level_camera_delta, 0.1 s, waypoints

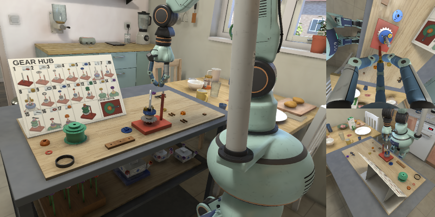R 7 253 870, -1 100 1, -51 -2 86, 9, tips 0 -13 146, 10 6 147, -12 6 146. Base. Camera 466, 3 39 92, 100 -8 0

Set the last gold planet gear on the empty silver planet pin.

R479503475499499500491t500508497i489493494m511494494 B500500500
